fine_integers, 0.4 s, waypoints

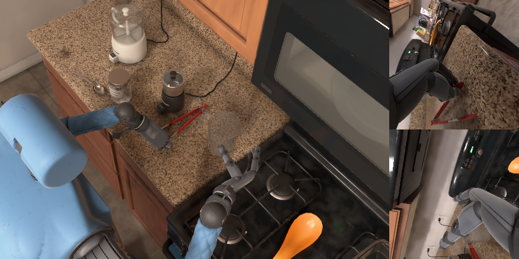R 536 -186 330, 55 82 15, 81 -47 -36, 96, tips 17 -13 122, 29 106 123, 6 107 125, -18 107 121. L 485 120 28, 47 7 -88, -15 99 0, 0, tips 17 -36 124, 24 -52 125, 6 -52 124, -13 -42 56. Camera -52 -607 1484, 38 40 -83, 77 -64 4
53553,-18557,32998,-15185,-4800,-14397,9600,1683,-1269,12194,2906,10596,12350,560,10700,12461,-1797,10679,12108,48503,12015,2823,-1969,26433,524,0,1687,-3580,12359,2393,-5222,12489,560,-5223,12448,-1348,-4198,5637

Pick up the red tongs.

53548,-18569,32999,-15199,-4797,-14412,9600,1682,-1267,12195,2905,10594,12351,560,10697,12462,-1797,10676,12109,48264,12029,2613,-1957,26457,542,0,1789,-4381,12059,2393,-4722,12290,560,-4922,12247,-1335,-4202,5628
